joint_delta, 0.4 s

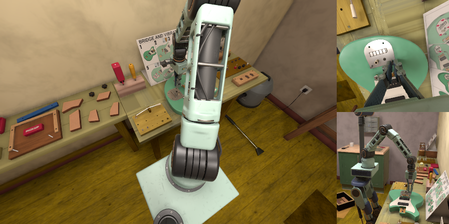R joints 36 40 11 98 -11 43 -110, 489 -246 67, 1 -1 -100, 100 0 1, 7. Torso joints 418. Base. Camera -19 101 670, 48 -27 -83, -49 -87 0

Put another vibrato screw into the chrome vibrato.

R498503499500500497501493
